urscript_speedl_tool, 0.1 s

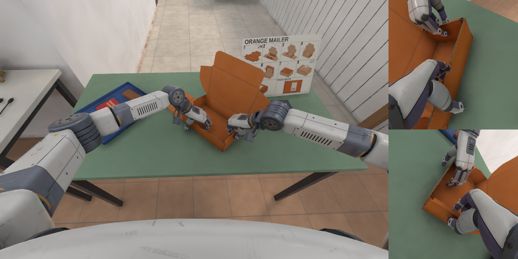R 171 570 377, 3 100 -2, -72 3 69, 0, tips 16 38 122, 16 55 123, 7 45 63, -10 43 56, -22 42 51. L 12 605 437, -7 100 1, -100 -7 -2, 75, tips 15 -2 124, 21 -92 125, 3 -92 125, -13 -93 122, -27 -92 108. Base. Head 0 55. Camera 1405, 0 81 58, 100 0 0

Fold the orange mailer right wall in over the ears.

speedl(in_tool([0.000, 0.000, 0.000, 0.00, 0.00, 0.00]), a=5) # right
rq_move(255) # right
set_thumb([0.000, 0.000, 0.000]) # right
set_index([0.000, 0.000, 0.000]) # right
set_middle([0.000, 0.000, 0.000]) # right
set_ring([0.000, 0.000, 0.000]) # right
set_little([0.000, 0.000, 0.000]) # right
speedl(in_tool([0.000, 0.000, 0.000, 0.00, 0.00, 0.00]), a=5) # left
rq_move(53) # left
set_thumb([0.000, 0.000, 0.000]) # left
set_index([0.000, 0.000, 0.000]) # left
set_middle([0.011, -0.009, -0.004]) # left
set_ring([0.000, 0.000, 0.000]) # left
set_little([0.000, 0.000, 0.000]) # left
set_base([0.000, 0.000, 0.00])
set_head([0.00, 0.00])
